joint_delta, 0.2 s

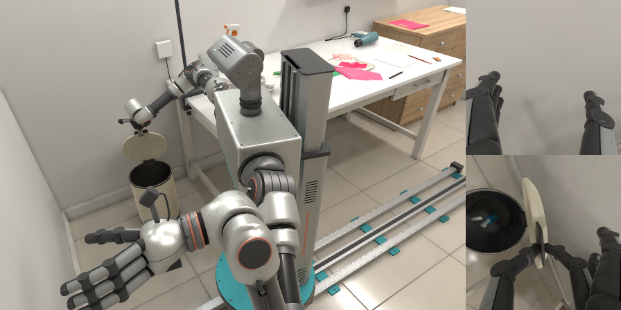R joints 69 84 -99 96 50 -71 116, 463 -763 607, 4 -54 -84, 2 -84 54, 0, tips 0 -12 145, 23 86 141, 0 6 146, -23 84 143. L joints 18 64 54 128 -112 85 -89, 438 503 1117, 99 8 -7, 6 -96 -27, 126, tips 0 76 145, 23 -74 147, 0 -74 147, -23 -74 147. Torso joints 445. Base. Camera 275 857 1535, -15 -80 -59, -97 22 -5

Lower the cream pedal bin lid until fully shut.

R490453468547452408598499t500508497i500494503m500487494r500505497 L501501500500501500500500 B500500500
